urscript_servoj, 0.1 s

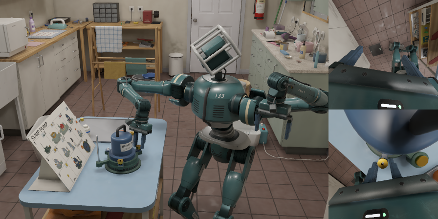R joints 95 63 -95 127 -99 82 -118, 401 -234 82, 20 1 -98, 5 -100 0, 33. L joints 168 71 -136 103 118 -115 29, 331 402 318, 0 0 -100, 0 -100 0, 110. Torso joints 328. Base. Camera 1560 784 924, -74 -55 -39, -59 80 0
servoj([1.6618, 1.0982, -1.6662, 2.2128, -1.7237, 1.4365, -2.0646]) # right
rq_move(179) # right
servoj([2.9348, 1.2334, -2.3660, 1.7978, 2.0655, -2.0004, 0.5042]) # left
rq_move(0) # left
set_torso([0.328])
set_base([0.000, 0.000, 0.0000])

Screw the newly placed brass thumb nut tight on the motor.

servoj([1.6479, 1.1351, -1.6503, 2.1971, -1.6813, 1.3906, -2.4282]) # right
